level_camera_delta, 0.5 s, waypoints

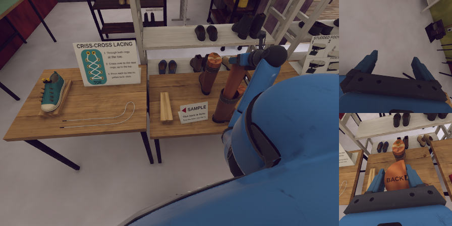R 330 455 640, -13 61 78, 99 1 16, 57. L -639 685 -267, -55 82 -16, -70 -35 62, 94. Base. Head -32 54. Camera 954, 0 81 58, 100 0 0

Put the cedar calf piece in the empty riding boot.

R500641499500500500490 L500500499 B500500500
